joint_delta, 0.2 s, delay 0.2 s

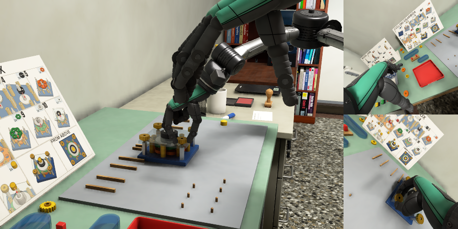R joints 128 55 -114 116 -115 60 -115, 572 -167 80, -1 1 -100, 100 7 -1, 18, tips 16 30 124, 24 63 125, 6 63 125, -10 43 56, -22 42 51. L joints 114 82 -50 126 93 -101 43, 423 292 307, 0 0 -100, -100 0 0, 96, tips 15 12 123, 21 -106 124, 4 -106 125, -13 -107 122, -28 -104 102. Torso joints 130. Base. Camera 401 732 408, 21 -94 -28, -98 -22 1

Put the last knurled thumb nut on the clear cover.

R486365514449500764922485t503522492i497486495m500491496r500500500l501499501 L500498500500500499501500 B500500500
